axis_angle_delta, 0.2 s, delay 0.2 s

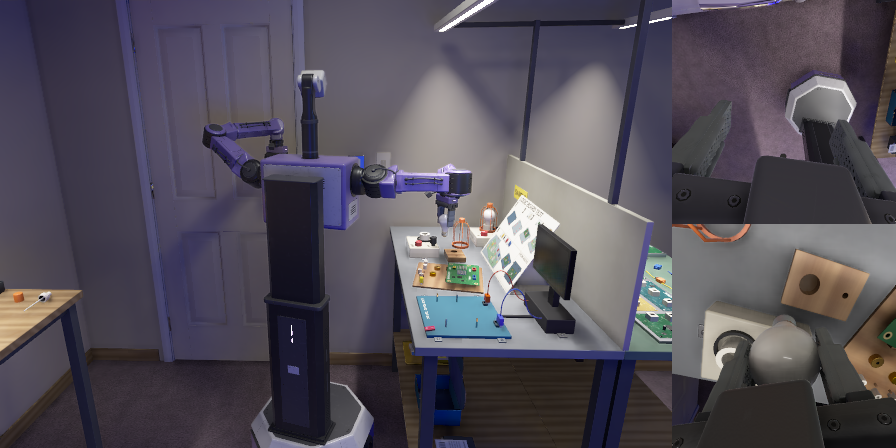R 436 -466 148, 0 0 -100, -73 -69 0, 57. L 471 350 324, 0 0 -100, 0 -100 0, 94. Base. Camera -1538 -665 731, 90 32 -29, 33 -94 -1

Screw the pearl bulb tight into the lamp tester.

right position: 2.5 8.3 1.6; rotation: -0.01 0.00 1.00 23.3; gripper: 5.5
left position: 0.0 0.1 0.0
base: 0.0 0.0 0.0
